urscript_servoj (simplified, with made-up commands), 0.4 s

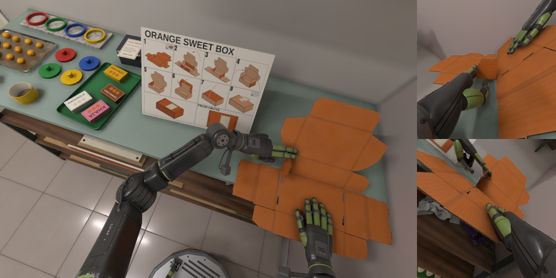R joints 15 27 -22 127 11 -71 24, 487 -147 812, 37 8 -93, 90 21 38, 30, tips 56 104 74, 27 144 97, 4 153 102, -18 144 97, -40 123 85. L joints 57 26 -42 73 88 -54 -47, 629 67 869, 29 -35 -89, -35 83 -44, 58, tips 34 -78 99, 25 -149 90, 4 -154 102, -9 -38 59, -21 -38 55. Torso joints 312. Base. Camera 275 140 1510, 43 19 -89, 51 -86 6
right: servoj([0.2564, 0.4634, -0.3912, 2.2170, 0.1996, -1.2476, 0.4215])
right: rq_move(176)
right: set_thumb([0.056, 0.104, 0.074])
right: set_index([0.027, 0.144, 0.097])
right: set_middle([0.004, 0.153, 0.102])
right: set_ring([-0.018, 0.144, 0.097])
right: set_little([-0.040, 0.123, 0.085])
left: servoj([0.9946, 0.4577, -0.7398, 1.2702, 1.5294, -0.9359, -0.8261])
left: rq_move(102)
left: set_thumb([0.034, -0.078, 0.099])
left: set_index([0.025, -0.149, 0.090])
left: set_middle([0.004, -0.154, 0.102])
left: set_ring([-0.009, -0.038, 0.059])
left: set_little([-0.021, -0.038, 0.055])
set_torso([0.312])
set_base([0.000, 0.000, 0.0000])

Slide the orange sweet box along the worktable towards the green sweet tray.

right: servoj([0.2815, 0.4597, -0.4037, 2.1796, 0.2420, -1.3066, 0.4127])
right: rq_move(216)
right: set_thumb([0.055, 0.104, 0.074])
right: set_index([0.027, 0.138, 0.102])
right: set_middle([0.006, 0.135, 0.118])
right: set_ring([-0.018, 0.142, 0.098])
left: servoj([0.9730, 0.4725, -0.7279, 1.3206, 1.5983, -1.0165, -0.8333])
left: rq_move(99)
left: set_thumb([0.033, -0.078, 0.098])
left: set_index([0.033, -0.151, 0.085])
left: set_middle([0.005, -0.154, 0.102])
left: set_ring([-0.010, -0.038, 0.059])
set_base([0.000, 0.000, 0.0001])
